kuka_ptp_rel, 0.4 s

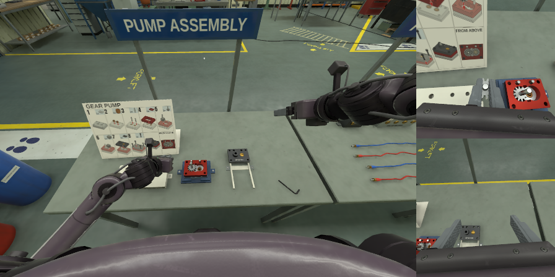R joints 122 87 -96 136 -75 -12 -47, 477 -298 367, 70 6 -71, 8 -100 0, 92. L joints -12 41 -15 134 -28 -62 -118, 451 168 141, 68 -10 -72, -15 -99 0, 11. Torso joints 850. Base. Camera 129 -4 675, 62 -2 -78, -4 -100 0

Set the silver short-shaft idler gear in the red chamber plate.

R: PTP_REL {A1 0.01, A2 0.07, A3 0.01, A4 0.01, A5 0.00, A6 0.03, A7 -0.05}
L: PTP_REL {A1 27.63, A2 0.69, A3 -35.00, A4 -1.52, A5 16.57, A6 -17.53, A7 7.13}
L: GRIP(0.1)
